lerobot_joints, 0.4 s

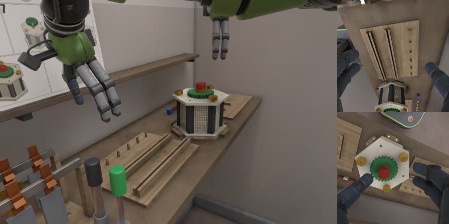R joints -44 3 106 -38 -111 -91, 398 7 257, -2 7 -100, -53 85 7, 59, tips 0 -39 145, 12 38 146, -12 37 146. L joints 36 4 94 35 -76 138, 474 402 202, -3 -21 -98, 99 -14 0, 99, tips 0 59 146, 12 -58 147, -12 -57 147. Torso joints 842. Base. Camera 102 666 351, 55 -75 -36, -81 -58 -3
{"right_j1.pos": -43.8, "right_j2.pos": 2.8, "right_j3.pos": 105.7, "right_j4.pos": -38.4, "right_j5.pos": -111.2, "right_j6.pos": -91.1, "right_grip.pos": 47, "right_thumb_x.pos": 0.0, "right_thumb_y.pos": -38.7, "right_thumb_z.pos": 145.2, "right_index_x.pos": 11.5, "right_index_y.pos": 37.8, "right_index_z.pos": 146.3, "right_middle_x.pos": -11.5, "right_middle_y.pos": 37.4, "right_middle_z.pos": 146.4, "left_j1.pos": 35.7, "left_j2.pos": 3.6, "left_j3.pos": 94.2, "left_j4.pos": 35.5, "left_j5.pos": -75.8, "left_j6.pos": 138.4, "left_grip.pos": 79, "left_thumb_x.pos": 0.0, "left_thumb_y.pos": 58.7, "left_thumb_z.pos": 145.7, "left_index_x.pos": 11.5, "left_index_y.pos": -57.6, "left_index_z.pos": 146.6, "left_middle_x.pos": -11.5, "left_middle_y.pos": -57.5, "left_middle_z.pos": 146.9, "t1.pos": 842.3, "forward.pos": 0.0, "left.pos": 0.0, "turn_left.pos": 0.0}

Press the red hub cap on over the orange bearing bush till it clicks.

{"right_j1.pos": -45.5, "right_j2.pos": 1.1, "right_j3.pos": 109.9, "right_j4.pos": -39.0, "right_j5.pos": -113.5, "right_j6.pos": -92.2, "right_grip.pos": 48, "right_thumb_x.pos": 0.0, "right_thumb_y.pos": -38.6, "right_thumb_z.pos": 145.3, "right_index_x.pos": 11.5, "right_index_y.pos": 38.2, "right_index_z.pos": 146.3, "right_middle_x.pos": -11.5, "right_middle_y.pos": 37.8, "right_middle_z.pos": 146.5, "left_j1.pos": 35.7, "left_j2.pos": 3.7, "left_j3.pos": 94.0, "left_j4.pos": 35.5, "left_j5.pos": -75.7, "left_j6.pos": 138.4, "left_grip.pos": 79, "left_thumb_x.pos": 0.0, "left_thumb_y.pos": 58.9, "left_thumb_z.pos": 145.7, "left_index_x.pos": 11.5, "left_index_y.pos": -58.0, "left_index_z.pos": 146.5, "left_middle_x.pos": -11.5, "left_middle_y.pos": -57.7, "left_middle_z.pos": 146.8, "t1.pos": 842.3, "forward.pos": 0.0, "left.pos": 0.1, "turn_left.pos": 0.0}
